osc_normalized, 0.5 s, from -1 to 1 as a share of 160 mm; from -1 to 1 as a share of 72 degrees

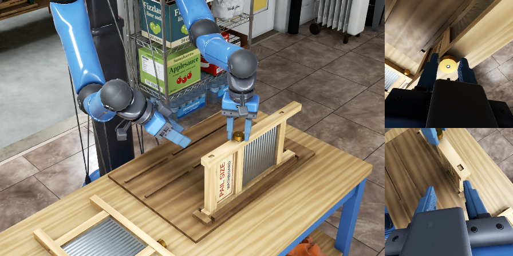R 644 -201 294, 23 67 -70, 95 -32 0, 50. L 686 -30 244, -1 0 -100, 77 64 -1, 37. Base. Camera 1513 -850 1055, -65 51 -56, 63 78 -1

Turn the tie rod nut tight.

[0.000, 0.000, 0.000, 0.000, 0.000, 0.000, -0.05, 0.000, -0.002, 0.000, 0.002, 0.000, 0.160, 0.62, 0.000, 0.000, 0.000]
